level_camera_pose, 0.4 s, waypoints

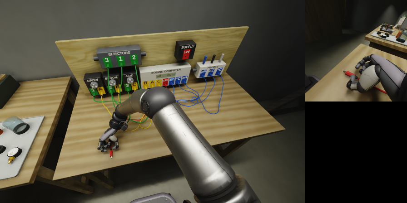R -200 583 212, 17 79 -59, -96 0 -28, 13, tips 14 21 90, 14 57 92, 5 36 62, -8 34 56. Base. Head -12 48. Camera 603, 0 74 67, 100 0 0
R450646303517579441404500472013t500500500i500500500m500500500r500500500 B500500500 E500500

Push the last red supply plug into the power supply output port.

R451650302517579441404500472013m500501499 E503499
